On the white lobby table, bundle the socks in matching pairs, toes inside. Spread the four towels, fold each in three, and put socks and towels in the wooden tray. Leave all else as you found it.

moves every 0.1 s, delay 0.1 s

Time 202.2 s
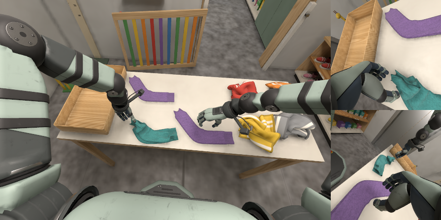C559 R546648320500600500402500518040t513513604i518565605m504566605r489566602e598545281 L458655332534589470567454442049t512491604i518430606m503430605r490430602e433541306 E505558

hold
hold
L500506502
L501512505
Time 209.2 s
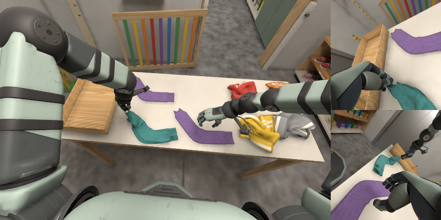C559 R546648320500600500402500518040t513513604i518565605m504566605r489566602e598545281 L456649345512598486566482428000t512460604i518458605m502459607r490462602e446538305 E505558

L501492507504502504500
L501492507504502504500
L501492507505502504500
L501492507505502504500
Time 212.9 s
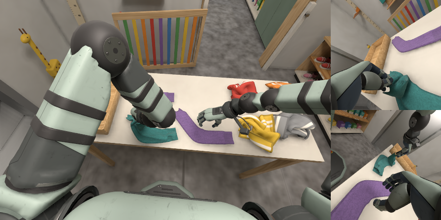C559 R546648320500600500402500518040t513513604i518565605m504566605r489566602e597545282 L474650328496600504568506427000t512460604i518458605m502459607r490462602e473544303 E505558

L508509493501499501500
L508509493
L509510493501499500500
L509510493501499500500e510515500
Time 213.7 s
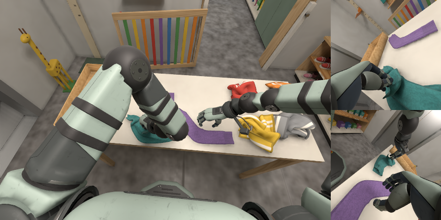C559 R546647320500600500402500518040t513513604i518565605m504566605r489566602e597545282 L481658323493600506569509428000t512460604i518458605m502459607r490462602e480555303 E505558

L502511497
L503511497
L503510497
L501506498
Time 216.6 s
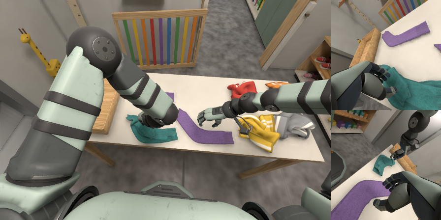C559 R546648320500600500402500518040t513513604i518565605m504566605r489566602e597545282 L480653325507599491566489426027t513481604i518441606m503441605r489440602e466546306 E505558

L471486516496504496500
L473492515496503497500e459494501
L474498515497502498500
L475502516497502498500
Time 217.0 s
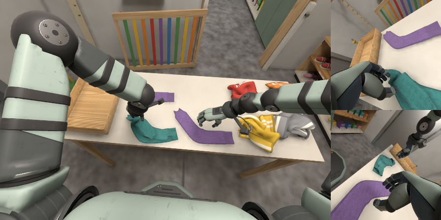C558 R546648320500600500402500518040t513513604i518565605m504566605r489566602e598545282 L469649332512598485562481424027t513481604i518441606m503441605r489440602e448541307 E505558

L475502516497502497500
L475501515497502497500
L477501514498502498500
L486501508499502499500
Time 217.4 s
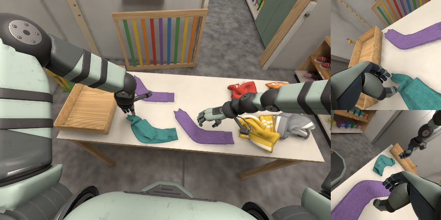C559 R546648320500600500402500518040t513513604i518565605m504566605r489566602e598545281 L459650338515597480558475423027t513481604i518441606m503441605r489440602e436541306 E505558

L495500502
hold
hold
hold
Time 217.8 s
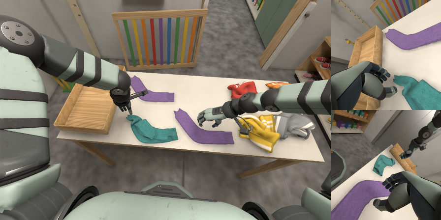C559 R546648320500600500402500518040t513513604i518565605m504566605r489566602e598545281 L456650340515597479557475422027t513481604i518441606m503441605r489440602e432542306 E505558

hold
L500499499
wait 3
L499505501501493502500t499502500i500498499m500498500r500498500
L497510502503487504500
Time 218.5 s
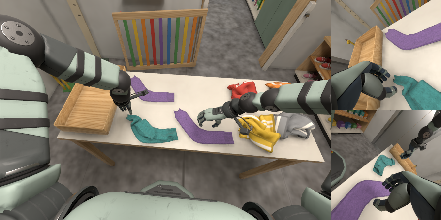C559 R546648320500600500402500518040t513513604i518565605m504566605r489566602e598545281 L456650340515597479557475422027t513481604i518441606m503441605r489440602e433541306 E505558

L496513502504485504500i500498500
L496513502505485504500t500501500
L496512502505485505500
L496512503505485505500
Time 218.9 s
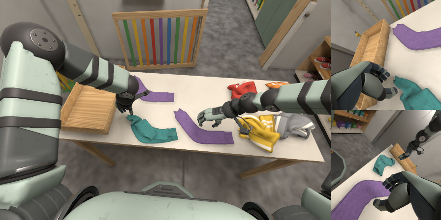C559 R546648320500600500402500518040t513513604i518565605m504566605r489566602e598545281 L455655341513598487573482434031t512482604i518439605m503439605r489439602e439547309 E505558

L496512502504485505500
L495513502504485505500
L497514501503491503500
L498516500501497501500
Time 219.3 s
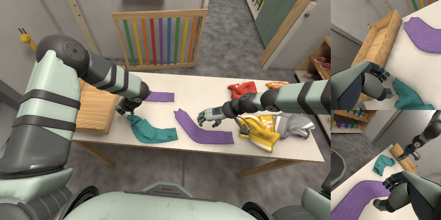C559 R546648320500600500402500518040t513513604i518565605m504566605r489566602e598545281 L453661343507600495587492451031t512483604i518439606m503439605r489439602e447554312 E505558

L499516499
L499515499
L499512499
L500508499
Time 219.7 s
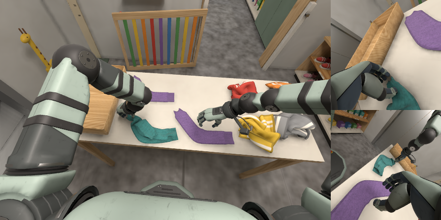C559 R546648320500600500402500518040t513513604i518565605m504566605r489566602e598545281 L453668343506600496588493454031t512483604i518439606m503439605r489439602e450560313 E505558

L500505499
L500504499
L499503499
hold
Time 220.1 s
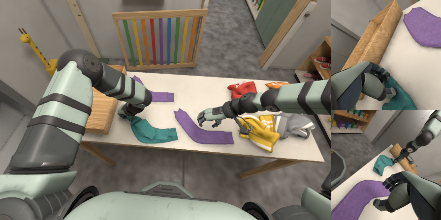C559 R546648320500600500402500518040t513513604i518565605m504566605r489566602e598545281 L453670343506600497588493454031t512483604i518439605m503439605r489439602e450562313 E505558

hold
Li500499500m500499501
Lt500498500i500502500m500501501r500501500
Lt500495500i500505500m500504500r500504500
Lm500505500
Lt500495500i500505500m500505500r500504500
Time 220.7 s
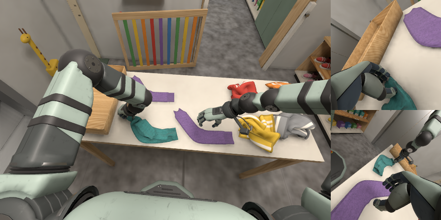C558 R546648320500600500402500518040t513513604i518565605m504566605r489566602e598545282 L453671344506600497588494454028t513481604i518441605m503440605r489440602e450563314 E505558

Lt500496500i500505500m500504500r500504500
Lt500496500i500505500m500505500r500504500
Lt500496500i500505500m500505500r500504500
L500501498t500496500i500505500m500505500r500504500
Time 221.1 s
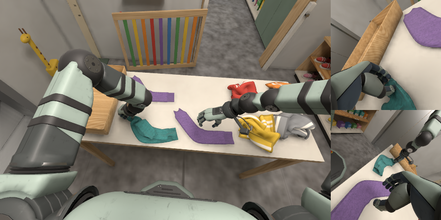C559 R546648320500600500402500518040t513513604i518565605m504566605r489566602e598545282 L453671344506600497588494453017t513476604i517447605m503446605r489445602e450563313 E505558

Lt500496500i500505500m500505500r500504500
Lt500495500i500505500m500505500r500504500
Lt500495500i500505500m500505500r500504500
Lt500495500i500505500m500505500r500504500
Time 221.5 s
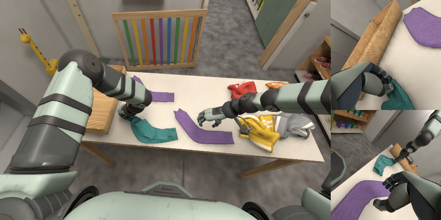C559 R546648320500600500402500518040t513513604i518565605m504566605r489566602e598545282 L453671344506600497588493453007t513472605i518453605m503452605r489450602e450563313 E505558

Lt500495500i500506499m500505500r500504500
Lt500494500i500506499m500505500r500505500
Lt500493500i500506498m500505500r500505500
Lt500492499m500504500r500505500
